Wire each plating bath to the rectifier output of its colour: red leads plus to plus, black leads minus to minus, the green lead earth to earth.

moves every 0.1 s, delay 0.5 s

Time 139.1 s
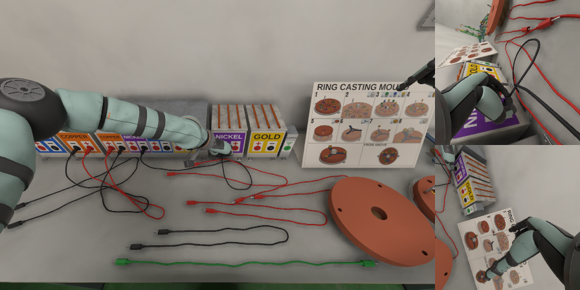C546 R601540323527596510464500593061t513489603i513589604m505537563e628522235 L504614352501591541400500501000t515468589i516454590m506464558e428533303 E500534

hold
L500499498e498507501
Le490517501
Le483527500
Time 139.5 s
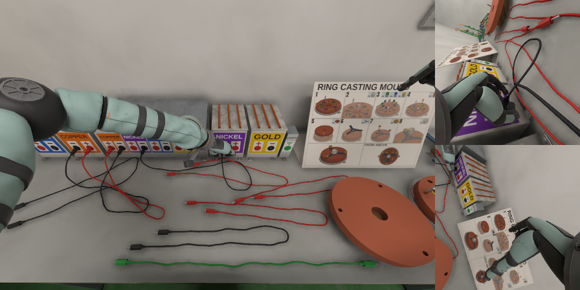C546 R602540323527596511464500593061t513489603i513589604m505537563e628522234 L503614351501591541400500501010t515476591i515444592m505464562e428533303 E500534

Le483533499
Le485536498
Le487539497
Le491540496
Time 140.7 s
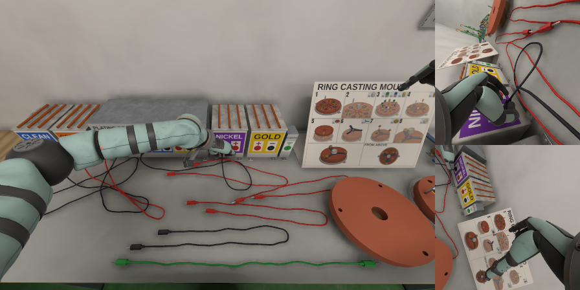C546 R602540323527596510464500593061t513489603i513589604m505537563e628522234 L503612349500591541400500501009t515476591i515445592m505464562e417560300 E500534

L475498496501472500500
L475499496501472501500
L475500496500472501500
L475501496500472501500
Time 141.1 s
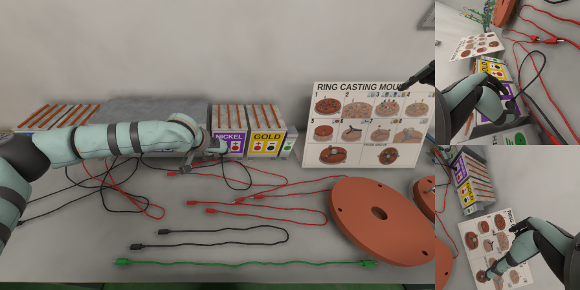C546 R602540323527596511464500593061t513489603i513589604m505537563e628522234 L497604343491591541403500478009t515476591i515445592m505464562e410555298 E500534

L475502496500472501500
L474503497501472501500
L474504497500472501500
L475505496500471501500
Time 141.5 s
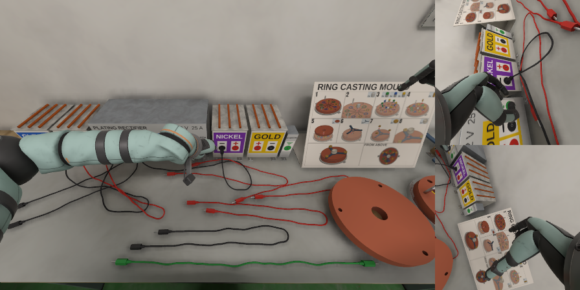C546 R602540323527596511464500593061t513489603i513589604m505537563e628522234 L486603342474590535421500439009t515476591i515445592m505464562e406555297 E500534

L475506496500472502500
L475508496499473502500
L477510496499475501500
L483514497500481501500
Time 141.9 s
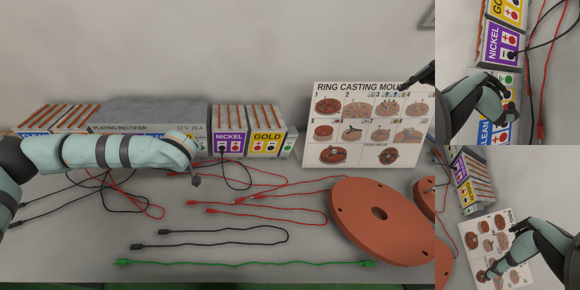C546 R602540323527596511464500593061t513489603i513589604m505537563e628522234 L474605340461589521453501412009t515476591i515445592m505464562e407555297 E500534

L490515498500489501500
L496509498
L498502499500499500500
L499499499
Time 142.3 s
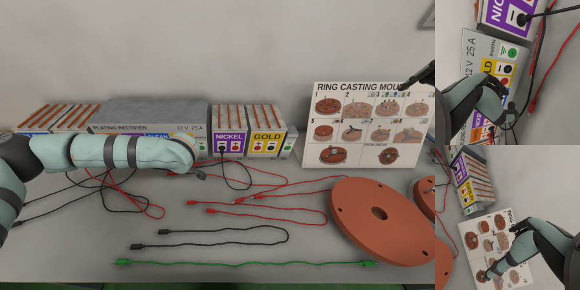C546 R602540323527596511464500593061t513489603i513589604m505537563e628522234 L463608339454589503494500400009t515476591i515445592m505464562e409554298 E500534

hold
hold
L497507499t499503500i499497500
L496516498
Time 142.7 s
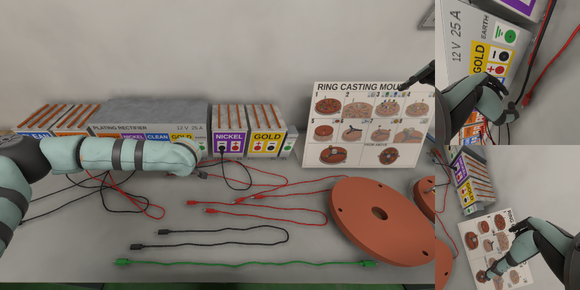C546 R602540323527596511464500593061t513489603i513589604m505537563e628522234 L459614338453588496508500400009t515476591i515445592m505464562e410556298 E500534

L496517498
L497515498
L498512499
L499511499
L499510499
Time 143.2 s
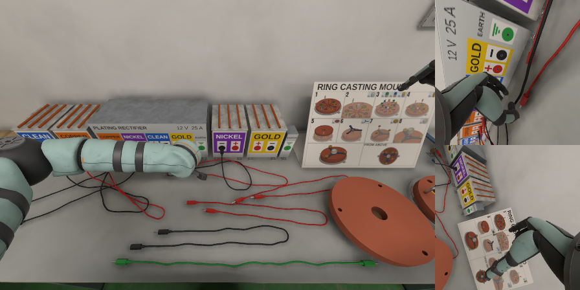C546 R602540323527596511464500593061t513489603i513589604m505537563e628522234 L458616338453588496508500400011t514477591i514444592m505464562e410557298 E500534

L499508498
L499504499
L499501499500499500500
Lt501500500
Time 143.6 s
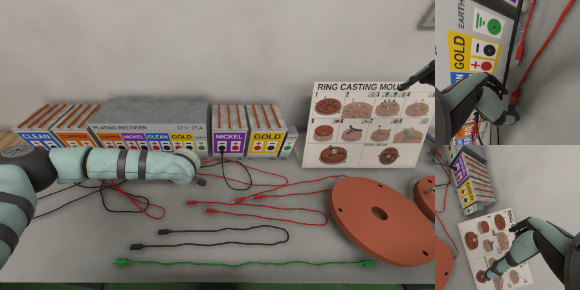C546 R602540323527596511464500593061t513489603i513589604m505537563e628522234 L458623338453588496508500400013t514479591i514442592m505464562e410562297 E500534

hold
Lt501497500i500502500
Lt501495500i500504500
hold
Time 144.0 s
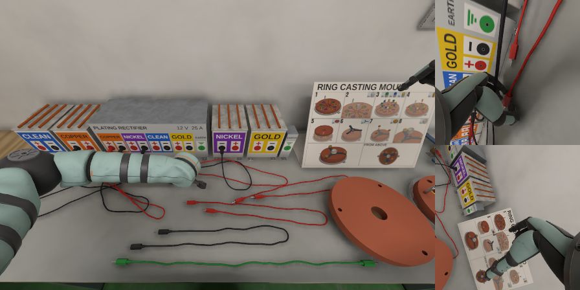C546 R602540323527596511464500593061t513489603i513589604m505537563e628522235 L458626338453588496509501400013t513479591i514442591m505464562e411564297 E500534

Li500504500
Li501504501
Li501504501
Lt501498500i501504500
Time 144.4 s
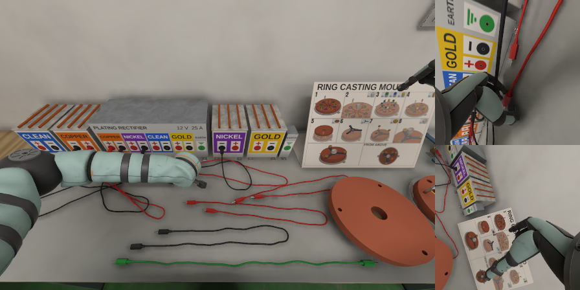C546 R602540323527596511464500593061t513489603i513589604m505537563e628522235 L458626338453588496509501400012t514478590i514443591m505464562e411564297 E500534

Li500505500
Lt500497500
Lt501500499i500502499
Lt501493497i501507497m500500498
